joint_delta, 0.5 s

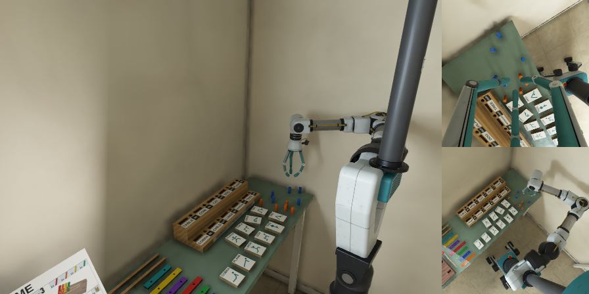R joints 102 79 -105 111 90 -84 -97, 487 -473 190, 1 0 -100, -63 77 0, 27, tips 0 -20 199, 17 10 200, -17 10 200. Torso joints 396. Base. Camera -147 762 847, 64 -68 -35, -73 -68 0

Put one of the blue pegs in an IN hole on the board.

R455492486509448595526499t500500501i500500500m500500500 B500500500
